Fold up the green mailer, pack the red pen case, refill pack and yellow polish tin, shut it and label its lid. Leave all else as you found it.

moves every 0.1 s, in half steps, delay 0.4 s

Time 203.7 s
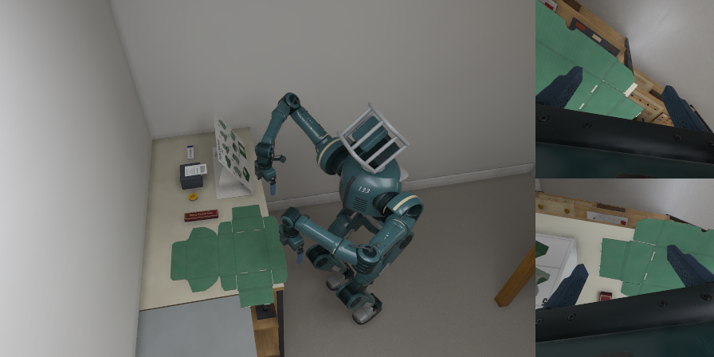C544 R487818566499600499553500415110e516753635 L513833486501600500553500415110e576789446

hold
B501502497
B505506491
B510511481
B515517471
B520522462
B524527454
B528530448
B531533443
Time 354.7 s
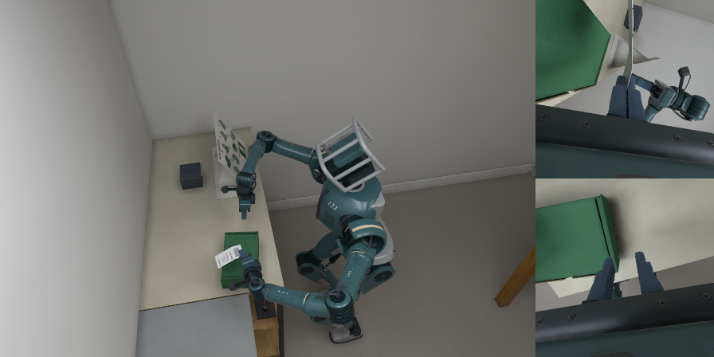C544 R462825530489599499493500600030e487781602 L463823479465525590487403522000e548785401

R498500498 L502532508e485510509
L500512502e498500502
Le502502498
hold
hold
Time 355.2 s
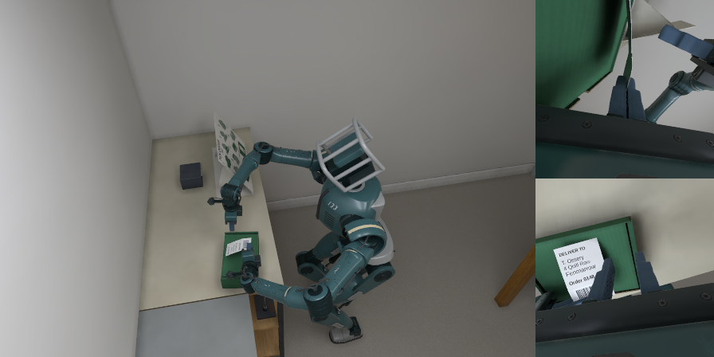C544 R450829517493600500498500600030e484784585 L470837497494524597489403524000e532791409

R496510458
R490524415
R491544397
R490550413 L500500498500500500534
R495536448
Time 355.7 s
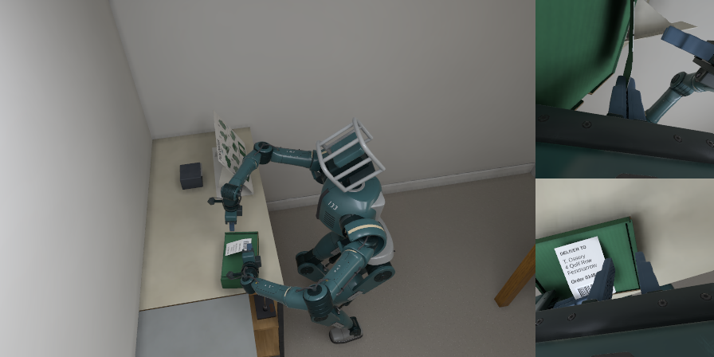C544 R450829517493600500499500600030e484784585 L470837497493524597489403524000e532792410

R497514478
R498502498498500502500
hold
R500500500
hold
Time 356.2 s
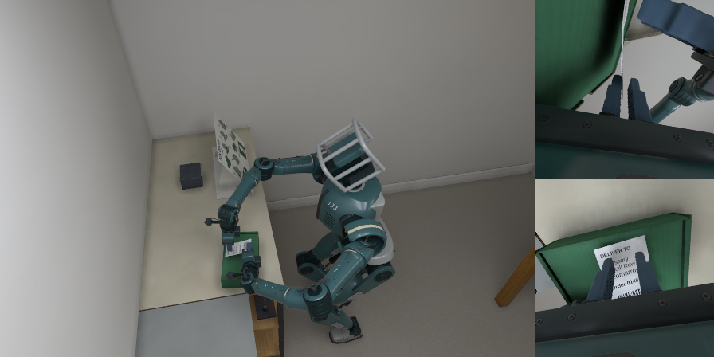C544 R448838498494600501498499600030e485789564 L470837497493525597489403524011e532791410

hold
hold
hold
hold
hold
L498500502
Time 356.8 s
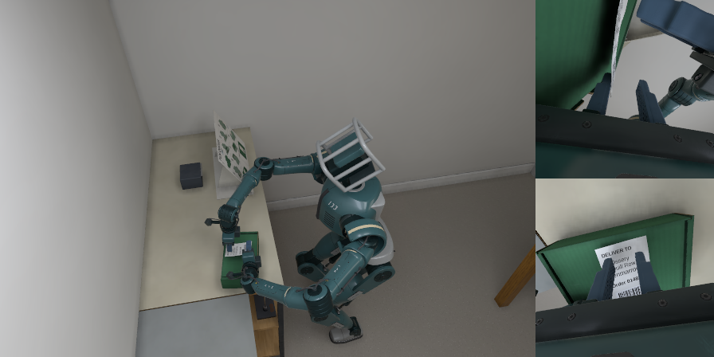C544 R448838497493600500498500600030e485789565 L470837497493525597489403524034e532791409

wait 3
R500514500
R498530500
R498538500
R498534500
R498522500
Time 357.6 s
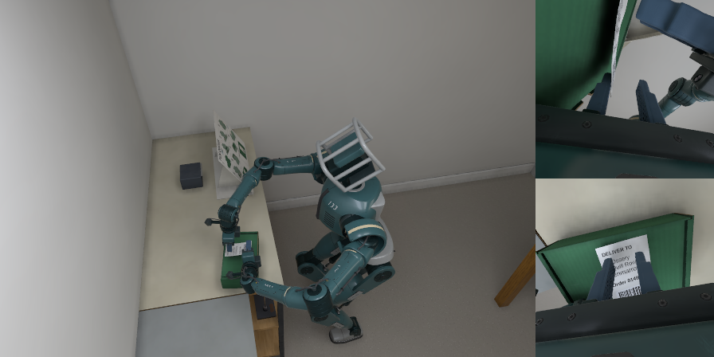C544 R448838497493600500498500600030e485789565 L469837497493525597489403524034e532792410

L506500500
L532500498
L556500495500498500495
L558500497500484502500
L542502500498468506489
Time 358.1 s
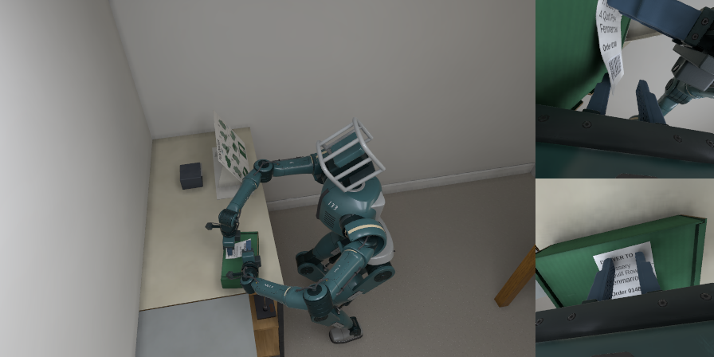C544 R447845497493600500498500600030e485792565 L469837497493525597489403524034e532791410

L528504501497454510500
L518508501499450510494
L512518499504460508500
L506526498506472508500
L498536498508480508496
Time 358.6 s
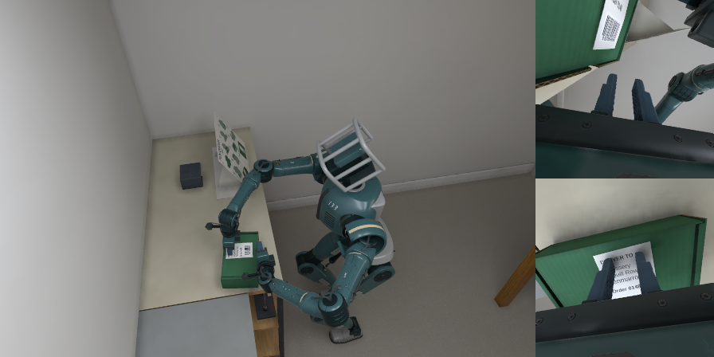C544 R447845497493600500498500600030e485792565 L480837497482525595488403523023e543792402

L486550497510490509500e514584507
R508506500 L478552497512496507500e499566512
R528506501500500502500 L486532499
R548508503500500504500
R558508501500500504500
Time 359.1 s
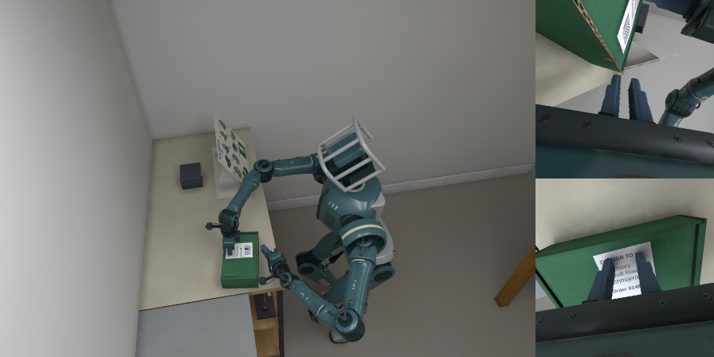C544 R447845497493600500498500600030e485792565 L483844497450519584490402516013e557809396

R562508499500500502500
R562508499500500502500
R562508501500500504500
R560508501
R554508501500500500500
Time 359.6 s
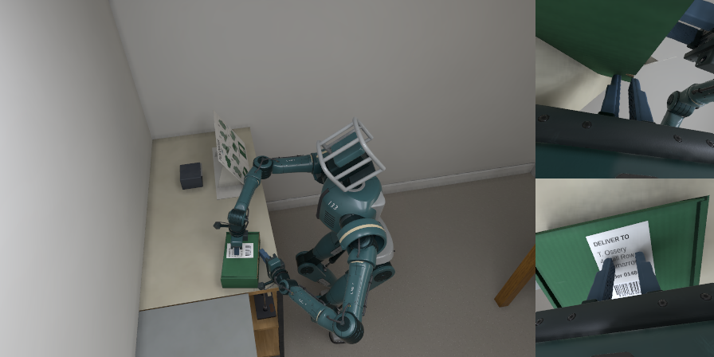C544 R456845498489599499499501600030e484791569 L481849497449514585493401512013e557817398

R534508500
R514508501500500498500
L496500500
hold
R502490504500500498513 L503492490500500500514
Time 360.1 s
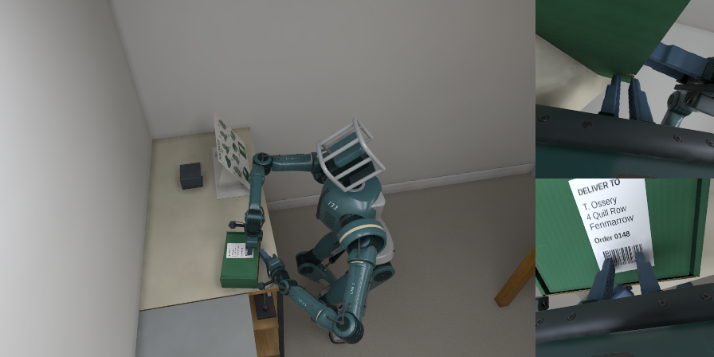C544 R469845498485599499498500600030e484790573 L481849497449514585493401512013e557817398

R501446514 L520474463
R502410534500502500521 L531456438500500500527
R508410569 L522446417
R513432597500500500516 L505444408500500500522
R512442611 L495444406
R514442611500500500516 L495444406500502500518
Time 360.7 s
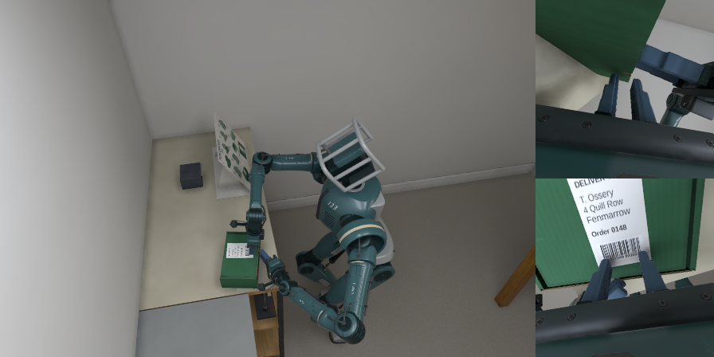C544 R470842499486599500498500600043e484787574 L482847494449514585493401512023e560814396

R516444611 L495444404
R513452595 L495446404500500498518
R507472554 L495444404
R503492516502500498500 L496452418500500500500
L496474454
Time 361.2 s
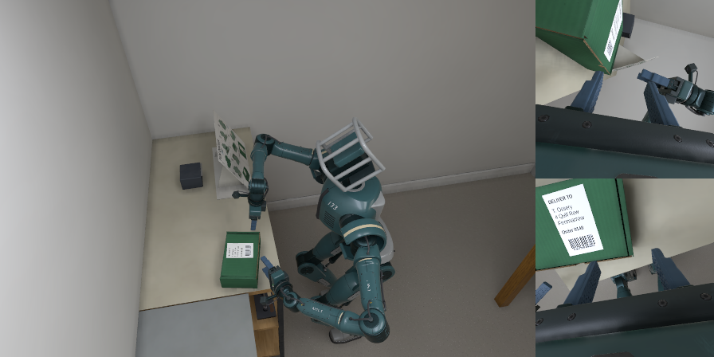C544 R473823522485599499498501600076e486779597 L485833471449514585493401512062e577802393

L499492488
hold
hold
hold
hold
